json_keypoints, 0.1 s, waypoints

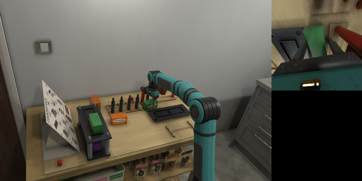R 814 64 58, 0 0 -100, 96 29 0, 73. Camera -411 613 985, 80 -28 -53, -26 -96 10
{"arm": {"points": [813.6, 64.9, 178.3, 768.8, 51.0, 58.4, 858.3, 77.6, 58.2]}}

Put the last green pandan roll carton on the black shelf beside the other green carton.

{"arm": {"points": [813.6, 64.8, 170.9, 768.8, 50.9, 51.0, 858.2, 77.6, 50.8]}}
